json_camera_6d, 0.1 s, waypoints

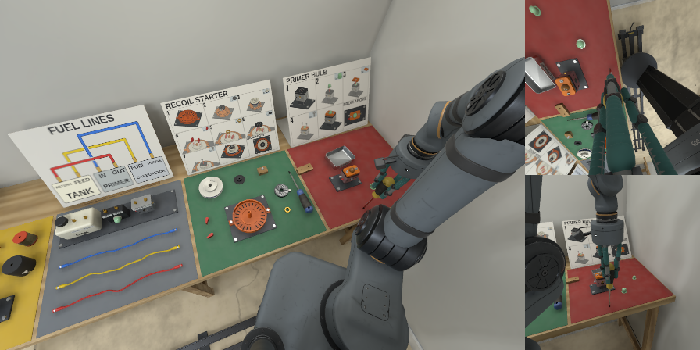R 394 45 701, 0 54 84, 77 53 -34, 34. Camera 772, 0 -54 -84
{"arm": {"position": [0.394, 0.045, 0.701], "rotation": [0.633, -0.653, 0.416, 0.774, 0.533, -0.343], "gripper": 0.034}}

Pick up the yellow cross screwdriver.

{"arm": {"position": [0.394, 0.045, 0.701], "rotation": [0.632, -0.654, 0.415, 0.775, 0.532, -0.341], "gripper": 0.034}}
